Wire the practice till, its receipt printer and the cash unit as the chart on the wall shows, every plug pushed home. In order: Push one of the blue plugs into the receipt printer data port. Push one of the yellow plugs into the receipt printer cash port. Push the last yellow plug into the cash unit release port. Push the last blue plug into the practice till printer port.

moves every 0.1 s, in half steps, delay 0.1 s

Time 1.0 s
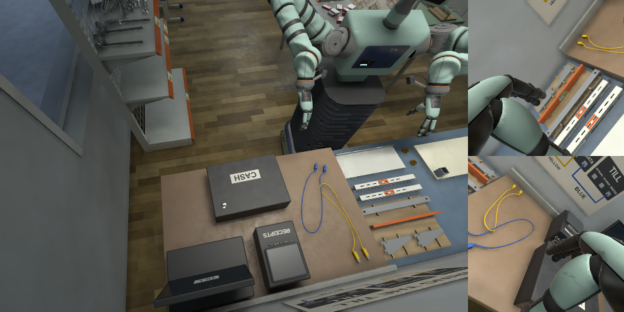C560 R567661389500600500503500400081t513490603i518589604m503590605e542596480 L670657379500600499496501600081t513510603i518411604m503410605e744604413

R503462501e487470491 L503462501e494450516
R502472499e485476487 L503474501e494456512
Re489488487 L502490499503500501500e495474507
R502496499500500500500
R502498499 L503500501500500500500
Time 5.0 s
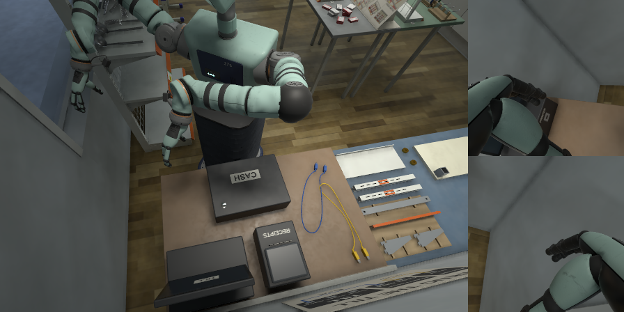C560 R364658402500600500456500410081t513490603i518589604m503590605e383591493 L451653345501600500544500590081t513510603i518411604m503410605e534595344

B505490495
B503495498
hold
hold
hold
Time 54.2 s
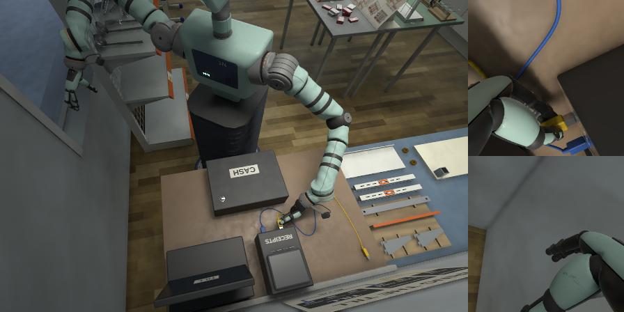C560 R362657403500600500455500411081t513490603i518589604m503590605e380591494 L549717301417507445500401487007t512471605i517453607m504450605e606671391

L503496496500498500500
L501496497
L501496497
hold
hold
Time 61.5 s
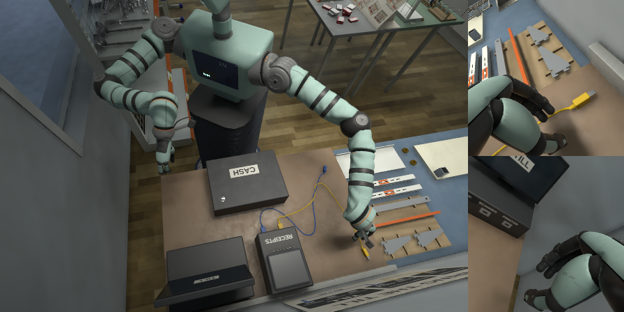C560 R450665336500600500480500402022t513521604i518555605m504556605e394639400 L620712286496594467405486471026t512480604i517441605m503441605e601646365

Rt500504500i500495500m500495500 L523508489499502479500
Rt500504500i500495500m500495500 L517506494499502485500
Rt500504500i500494500m500495500 L508502498
Rt500505500i500494500m500495500
Rt500505500i500494500m500495500 L497496504499500498500
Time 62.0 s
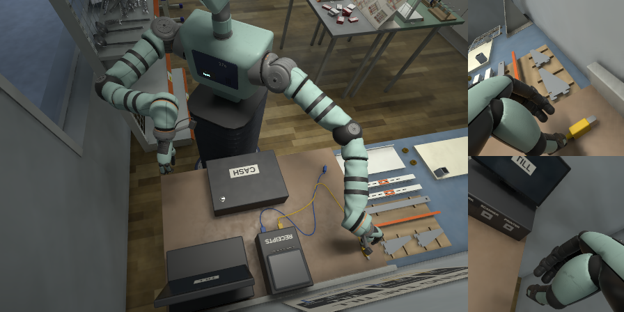C560 R450665336500600500480500402007t513527605i518546606m504548605e394639400 L626714283509594467404499472026t512480604i517441605m503441605e598650362

Rt500505500m500495500 L497496504
Rt500505500i500497499m500495500
Rt500505500
Rt500505500
R498494505t500504499i500497499m500498499 L497494504
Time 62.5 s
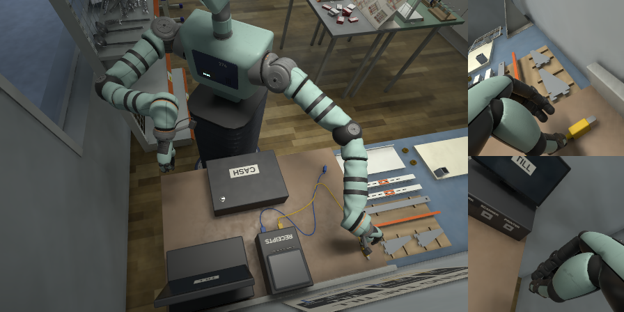C560 R450665336500600500480500402000t513533605i518543605m504542606e394639400 L626714283510594467404500472026t512480604i517441605m503441605e598650362

Rt501513495i499490497m500496498
Rt501508497i499493498m500497499
Rt500503499i499497499m500500499
hold
hold
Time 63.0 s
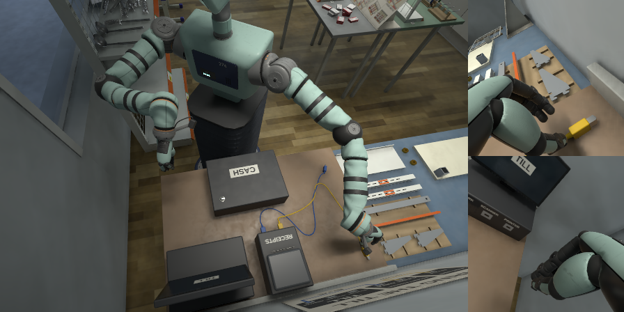C560 R450665336500600500480500402000t512535604i517542605m503541605e394639400 L626714283510594467404500472026t512480604i517441605m503441605e598650362

Ri500498499
Rm500499500 L499496503
L500504496
L504512485
Rt501503498 L507520479
Ri501500500 L507526477
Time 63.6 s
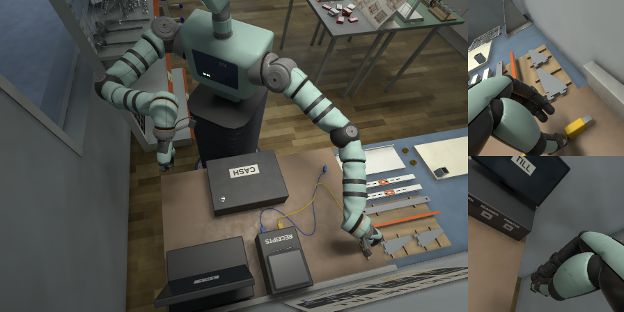C560 R450665336500600500480500402000t512533605i517540605m503541605e394639400 L627717279509594467404500472026t512480604i517441605m503441605e593654359

L502530486499498498500
Rt500504499 L500528496
Rt500504499 L500518500
L499508503
L500502504
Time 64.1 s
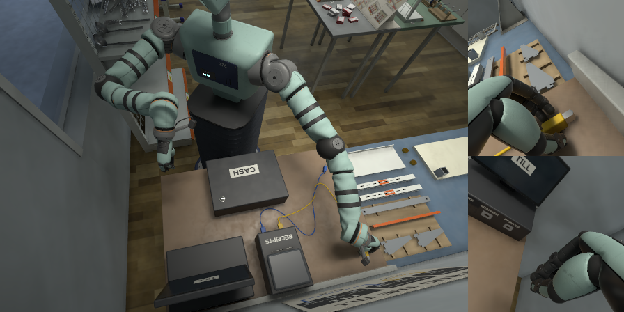C560 R450665336500600500480500402000t512533604i518540605m503540604e394639400 L628724277510594467404500471026t512480604i517441605m503442605e584659354

hold
hold
L497498504t500498500i500502500m500501500
Lt500495500i500505500m500504500
hold
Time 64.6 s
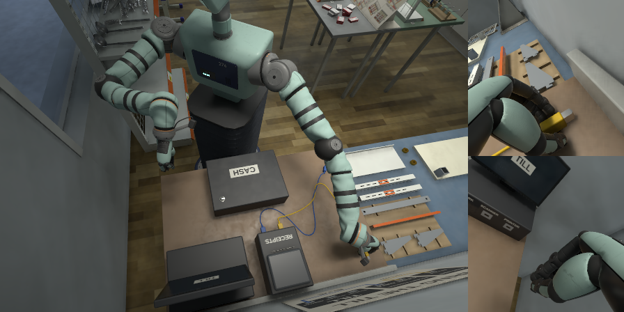C560 R450665336500600500480500402000t512533604i518540605m503540604e394639400 L628724277511594467404501471023t512478604i517443605m503443605e583659353

Lt500496500i500505500
Lt500496500i500505500m500504500
Lt500496500i500505500m500504501
Lt500496500i500505500
Lt500496500i500505500m500504501
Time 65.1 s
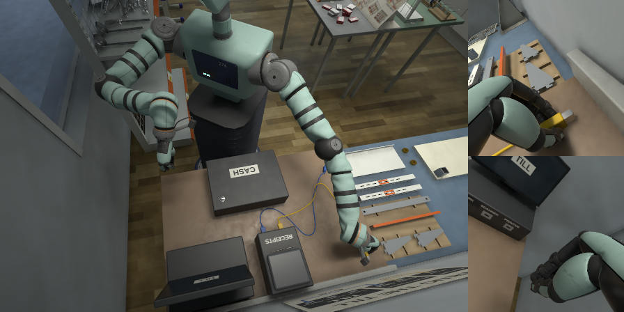C560 R450665336500600500480500402000t512533604i518540605m503540604e394639400 L628724277511594467404501471010t512472605i517450606m504448605e583659353

Lt500501500i500501500m500505500
Lm500505500
Lt501495499i500504499m500501500
Lt501487496i500508497m500501499
Lt502482494i500511496m500502498
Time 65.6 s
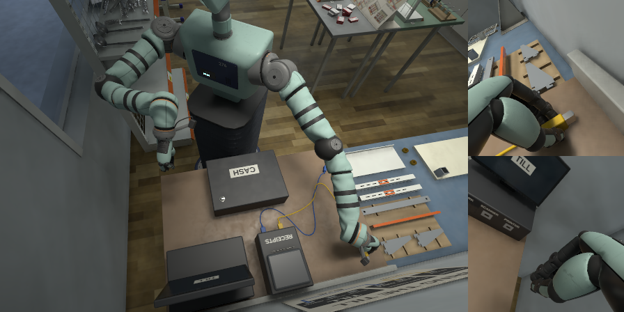C560 R450665336500600500480500402000t512533604i518540605m503540604e394639400 L628724277511594467404501471008t513472605i518452606m504451605e583659353

Lt502482494i499512496m500504498
hold
hold
Li499512495
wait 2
L497494504
